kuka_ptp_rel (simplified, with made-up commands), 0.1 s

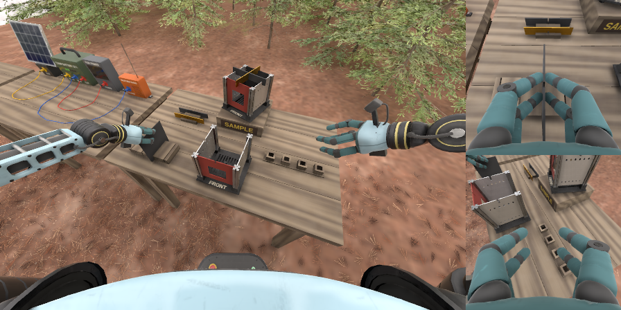R joints 61 104 -63 129 -63 39 -121, 445 -280 256, 54 54 -64, 71 -71 0, 46, tips 19 -31 131, 19 31 131, -19 31 131, -19 -30 131. L joints 87 76 -106 100 -102 26 -79, 584 352 124, 67 -23 -70, -33 -94 0, 0, tips 18 9 131, 19 -7 131, -19 -7 131, -19 8 131. Torso joints 704. Base. Camera 126 1 596, 60 1 -80, 1 -100 0

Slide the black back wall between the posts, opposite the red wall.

R: PTP_REL {A1 0.02, A2 0.06, A3 -0.02, A4 0.04, A5 0.05, A6 -0.02, A7 -0.05}
R: GRIP(46.3)
L: PTP_REL {A1 0.01, A2 0.04, A3 0.00, A4 0.07, A5 -0.06, A6 0.01, A7 0.05}
L: GRIP(0.5)
L: SET_thumb({thumb_x 0.0, thumb_y -7.1, thumb_z -6.0})
L: SET_index({index_x 0.0, index_y 9.3, index_z -10.7})
L: SET_middle({middle_x 0.0, middle_y 10.1, middle_z -11.1})
L: SET_ring({ring_x 0.0, ring_y -10.1, ring_z -11.0})
